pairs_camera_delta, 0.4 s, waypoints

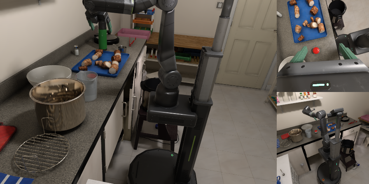R -210 -360 1174, 10 51 85, 95 21 -23, 100. Base. Camera 1640, 6 -86 -50

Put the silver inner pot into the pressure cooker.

position x=-26 y=+103 z=-86 rotation rx=-9.9 ry=-20.2 rz=-4.6 grip=-45
